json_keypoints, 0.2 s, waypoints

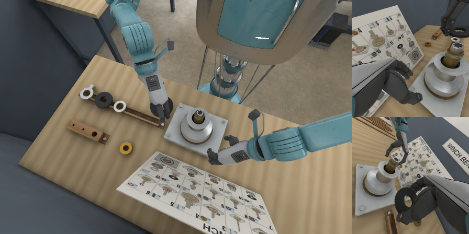R 436 -180 182, 1 0 -100, 78 63 0, 73, tips 15 4 124, 21 92 126, 4 93 125. L 478 46 121, -37 -31 -87, -86 47 20, 54, tips 15 -12 124, 21 -81 125, 5 -81 126. Base. Camera 643 -20 725, -32 -17 -93, -39 92 -4
{"right": {"points": [434.8, -180.1, 302.4, 399.3, -209.6, 182.3, 471.8, -151.3, 182.5], "thumb": [15.3, 4.4, 124.5], "index": [21.4, 92.1, 125.7], "middle": [4.3, 92.6, 125.2]}, "left": {"points": [522.8, 83.5, 226.2, 446.0, 63.3, 128.9, 510.0, 28.3, 114.1], "thumb": [15.4, -12.1, 124.2], "index": [21.2, -81.5, 125.2], "middle": [4.5, -81.4, 125.7]}, "base": [0.0, 0.0, 0.000]}

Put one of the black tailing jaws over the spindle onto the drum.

{"right": {"points": [431.0, -141.3, 337.1, 403.9, -168.8, 217.0, 457.8, -112.4, 217.3], "thumb": [15.9, 21.4, 124.0], "index": [21.0, 81.6, 126.4], "middle": [4.4, 86.5, 125.1]}, "left": {"points": [522.8, 83.6, 226.3, 445.8, 63.5, 128.9, 510.2, 28.3, 114.1], "thumb": [15.7, -12.1, 123.9], "index": [21.2, -81.6, 125.2], "middle": [4.5, -80.7, 125.6]}, "base": [0.2, -0.1, 0.000]}
